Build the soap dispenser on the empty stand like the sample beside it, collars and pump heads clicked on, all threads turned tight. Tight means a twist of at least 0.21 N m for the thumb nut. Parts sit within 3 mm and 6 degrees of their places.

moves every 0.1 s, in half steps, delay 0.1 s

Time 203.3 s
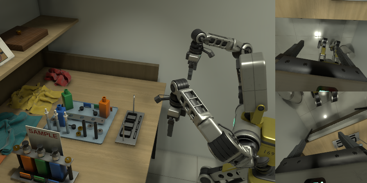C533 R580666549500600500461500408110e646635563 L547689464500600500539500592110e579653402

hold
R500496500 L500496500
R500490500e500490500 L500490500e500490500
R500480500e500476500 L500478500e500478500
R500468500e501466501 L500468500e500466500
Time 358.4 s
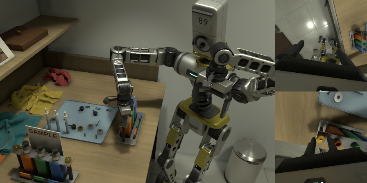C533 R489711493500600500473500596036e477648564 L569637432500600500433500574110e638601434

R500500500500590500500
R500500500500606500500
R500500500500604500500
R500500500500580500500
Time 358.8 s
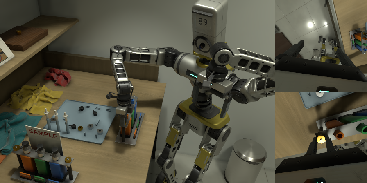C533 R489711493500600500549500587027e477647564 L569637432500600500433500574110e638602434

R500500500500500500500 L500500500
hold
hold
hold
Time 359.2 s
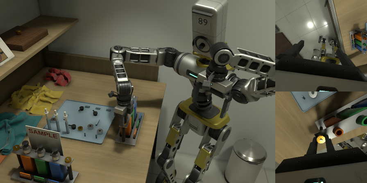C533 R489711493500600500543500590026e477647564 L569637432500600500433500574110e638602434

hold
R500500500500502500500
R500500500500508500500
R500500500500514500500
R500500500500514500500
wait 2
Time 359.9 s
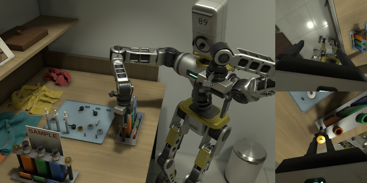C533 R489711493500600500547500588026e477647564 L569637432500600500433500574110e638602434

R500500500500504500510
hold
hold
hold
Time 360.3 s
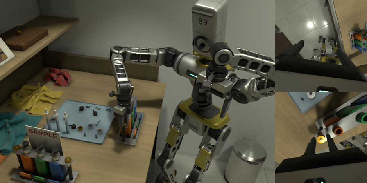C533 R489711493500600500549500587036e477647564 L569637432500600500433500574110e638602434

hold
hold
R500486500
R496472501
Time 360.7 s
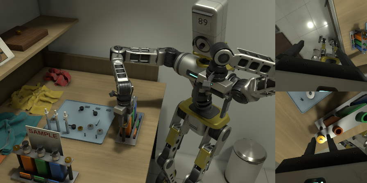C533 R489709493500600500549500587036e477647564 L569637432500600500433500574110e638602434

R484464507501494501500
R469466512503490503500
R445482519503484506500
R422502527503478508503
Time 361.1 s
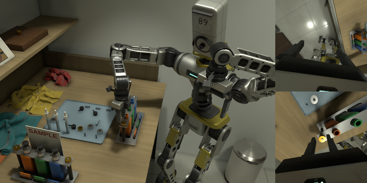C533 R482704496497600501542500591036e477644567 L569637432500600500433500574110e638602434

R405530533504472510500
R396554538503468511500
R391566539503466511500e499520524
R389566539502466513500
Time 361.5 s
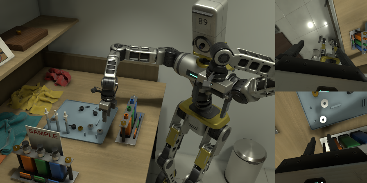C533 R460713503490599502520500598039e477648573 L569636432500600500433500574110e638602434

R389566539500466514500
R391566536500468514500
R401562532502470513500
R415556529500474511500
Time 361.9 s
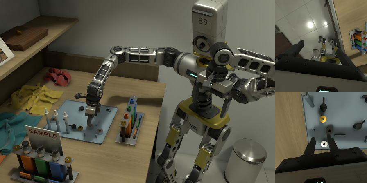C533 R437728512480598500496500600039e477654575 L569637432500600500433500574110e638602434

R438546520497480509500
R459536513497486506500
R479522504
R492512500
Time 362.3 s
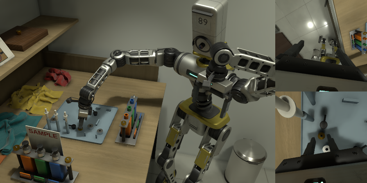C533 R427736515477597496485500599039e477659574 L569637432500600500433500574110e638602434

R499504499501500501500
R501502499
hold
hold
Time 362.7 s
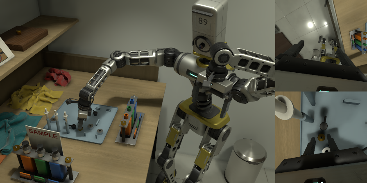C533 R427736515476597497485500599039e477659574 L569637432500600500433500574110e638602434

hold
R501512499
R501524499
R501530499499500499500
R500524500
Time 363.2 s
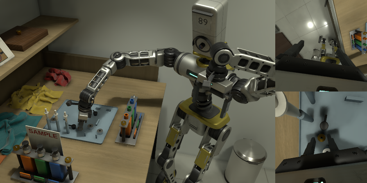C533 R427741515477597496485500599039e477661572 L569637432500600500433500574110e638602434

R500514500
hold
R500500500
R500500500500500500478
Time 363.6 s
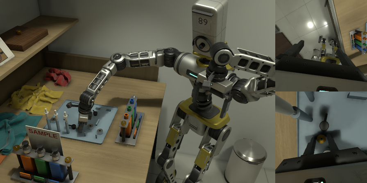C533 R427742515477597496485500599039e477662572 L569637432500600500433500574110e638602434

hold
hold
hold
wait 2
R501488501
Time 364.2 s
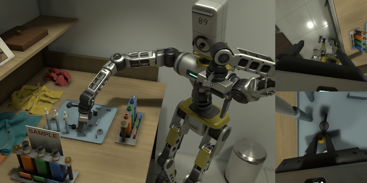C533 R427742515477597496485500599027e477662572 L569637432500600500433500574110e638602434

R504476501500496500500
R511464506499484501500
R523456511500468500500
R537450517500448500500
